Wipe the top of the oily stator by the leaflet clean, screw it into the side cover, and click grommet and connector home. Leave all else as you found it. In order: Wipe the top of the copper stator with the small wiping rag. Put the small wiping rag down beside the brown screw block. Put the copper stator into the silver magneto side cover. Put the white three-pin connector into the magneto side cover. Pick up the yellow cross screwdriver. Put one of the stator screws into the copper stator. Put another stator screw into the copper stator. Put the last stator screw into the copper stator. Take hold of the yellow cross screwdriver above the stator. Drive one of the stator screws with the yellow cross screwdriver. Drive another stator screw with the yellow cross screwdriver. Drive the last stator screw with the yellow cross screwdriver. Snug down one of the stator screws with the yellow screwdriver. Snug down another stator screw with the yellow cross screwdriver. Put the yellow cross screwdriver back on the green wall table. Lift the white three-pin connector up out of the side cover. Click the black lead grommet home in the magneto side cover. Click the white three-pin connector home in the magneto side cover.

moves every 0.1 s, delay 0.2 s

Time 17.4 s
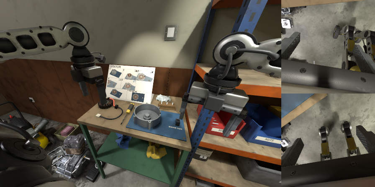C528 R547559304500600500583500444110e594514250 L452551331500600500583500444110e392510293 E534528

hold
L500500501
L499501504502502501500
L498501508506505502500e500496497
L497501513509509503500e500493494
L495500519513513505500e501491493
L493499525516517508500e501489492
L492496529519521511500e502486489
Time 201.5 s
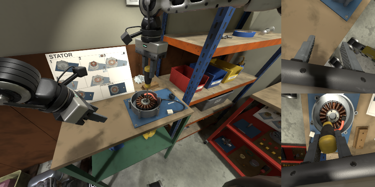C540 R506550337499600501428499570029e570490303 L462570303533588535573500432054e380512251 E486540

R500499500500441500500
R500500501500441500500
R500500501500440501500
R500500500500440501500e501509505
R500500500500441500500
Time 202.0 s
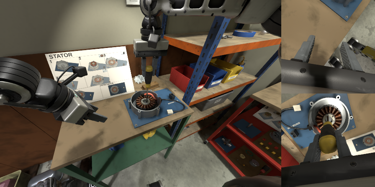C540 R506549338499600500405499470029e572497306 L462570303533588535573500432054e380512251 E486540

R500500501500441500500
R500500501500440500500
R499500500500440500500e498507504
R499500499500440500500
R499500500500441500500
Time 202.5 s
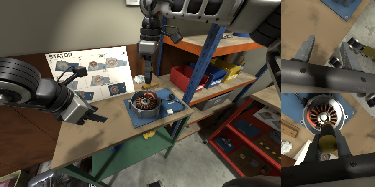C540 R506550338499600498483498401029e573502309 L462570303533588535573500432054e380512251 E486540

R499500500500441500500
R500500500500440500500e498506503
R499500499500440500500
R500500499500440500500
R500500499500440500500
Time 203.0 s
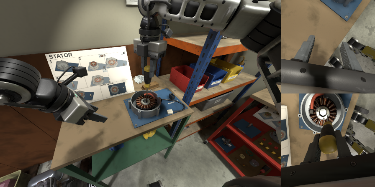C540 R506550338501600499580498440029e572506311 L462571303533588535573500432054e380512251 E486540

R500500500500441500500e500505502
R500500499500445500500
R500503499500465500500
R501507499500490500500
R500506500500522500500
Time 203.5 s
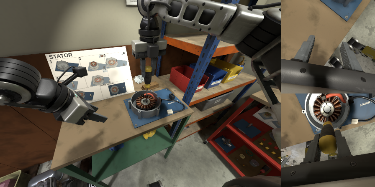C540 R506550337501600500593499537029e572510313 L462571303533588535573500432054e380512251 E486540

R500503500500546500500
R499502501500558500500e500493497
R500502501500560500500
R500502501500561500500
R500502500500561500500
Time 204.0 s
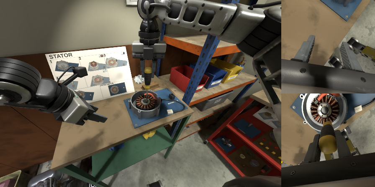C540 R506551338502600500597498478029e572509313 L462570303533588535573500432054e380512251 E486540

R500502500500560500500e501490496
R500502500500560500500
R500502501500561500500
R500502501500561500500
R500502500500560500500
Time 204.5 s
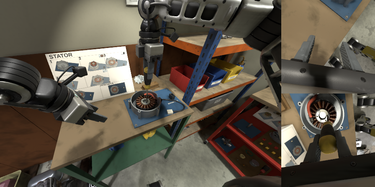C540 R506551338501600499525499403029e572505311 L462570303533588535573500432054e380512251 E486540

R500502500500560500500e501490495
R501502500500560500500
R501502500500560500500
R501502500500560500500
R500502500500560500500e500489494
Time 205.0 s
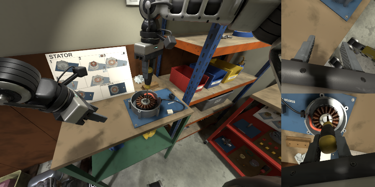C540 R506551338499600499426499433029e572501309 L462570303533588535573500432054e380512251 E486540

R500502499500560500500
R500502499500561500500
R500502500500561500500
R500502500499560500500e496487493
R500502499500560500500
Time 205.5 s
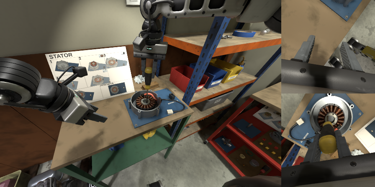C540 R507551338499600501406499535029e572495306 L462570303533588535573500432054e380513251 E486540

R500502499500556500500
R500502500500536500500
R500502500
hold
hold
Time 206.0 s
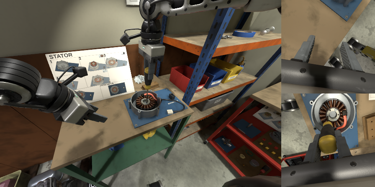C540 R507551338500600501465499594029e570490303 L462571303533588535573500432054e380513251 E486540

R500498500
R500495500500497500500
R500494500500476500500
R500497500500454500500
R500500501499443500500e504511506
R500500501499441500500
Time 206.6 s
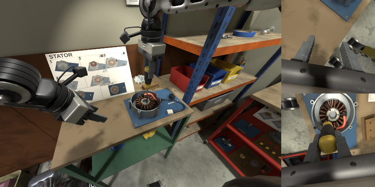C540 R507550337499600501453498588029e571490303 L462571303533588535573500432054e380513251 E486540

R499499501500440500500
R500500501500441501500
R500500501500441501500
R500500500500440500500e501508504
R499500500500440500500
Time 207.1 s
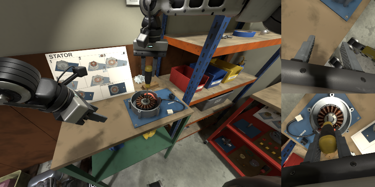C540 R507550338499600499400499502029e572496307 L462570303533588535573500432054e380512251 E486540

R499500500500441500500
R500500500500441500500
R499500500500440500500
R499500500500440500500e499506503
R499500500500441500500
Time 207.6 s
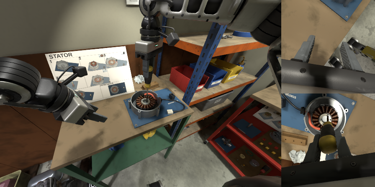C540 R506550338500600499452499412029e572502309 L462570303533588535573500432054e380512251 E486540

R500499499500441500500
R500500499500440500500
R500500499500440500500
R500500499499440500500e500505502
R500500499499441500500
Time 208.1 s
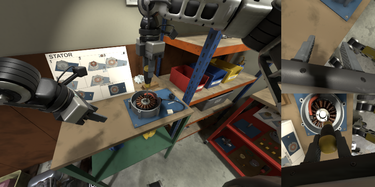C540 R506550338501600499556499417029e572506311 L462570303533588535573500432054e380512251 E486540

R500500500500441500500
R500500500500440500500
R501500499500444500500
R501504499500465500500e502503500
R500507500500491500500
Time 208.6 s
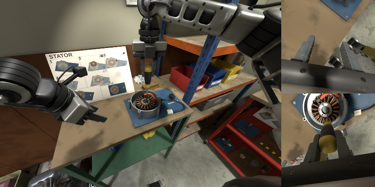C540 R506550337501600500599499512029e572510313 L462571303533588535573500432054e380512251 E486540

R499505501500522500500
R499502500500546500500
R500502500500557500500
R500502501500560500500
R500502501500561500500e501492497
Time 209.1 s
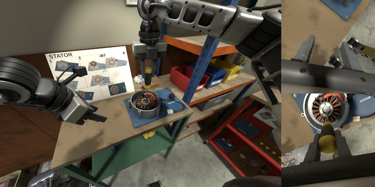C540 R506551337502600500600498510029e572510313 L462570303533588535573500432054e380512251 E486540

R500502501500561500500
R500502500500561500500
R500502501500561500500
R500502501500560500500e501491496
R500502500500560500500
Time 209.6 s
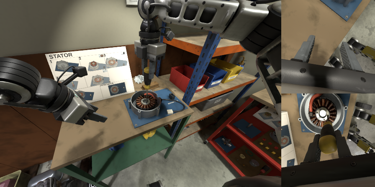C540 R506551338501600499555499416029e572507312 L462570303533588535573500432054e380512251 E486540

R500502500500561500500
R500502500500561500500
R501502500500561500500e501490495
R501502500500561500500
R501502500500561500500
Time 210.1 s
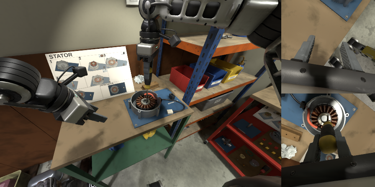C540 R506551338500600499452499412029e572503310 L462570303533588535573500432054e380512251 E486540

R500502500499562500500
R500502500499562500500e499489494
R500502499500562500500
R500502499500562500500
R500502499500563500500
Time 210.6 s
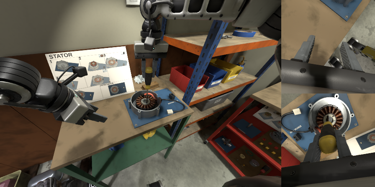C540 R507551338499600500400499501029e572497307 L462570303533588535573500432054e380512251 E486540

R500502500500562501500e496487493
R500502499500556500500
R499502500500536500500
hold
hold
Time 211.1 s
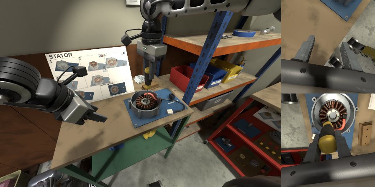C540 R507551338499600501455498589028e571491304 L462570303533588535573500432054e380512251 E486540

R500502500
R500501500
R500498500
R500495500500496500500
R500494500500476500500
R500497500500454500500
